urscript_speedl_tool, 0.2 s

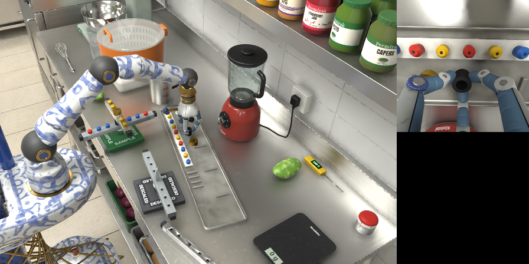R -22 1077 1264, 1 100 -1, 20 1 98, 23, tips 0 -21 146, 16 9 146, -16 10 146. Base. Camera 1107, 1 65 76, 100 -2 0

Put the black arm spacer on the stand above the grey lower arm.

speedl(in_tool([0.002, -0.004, -0.088, 0.00, 0.00, 0.00]), a=5)
rq_move(241)
set_thumb([0.000, 0.000, 0.000])
set_index([0.000, 0.000, 0.000])
set_middle([-0.003, -0.002, 0.005])
set_base([0.000, 0.000, 0.00])
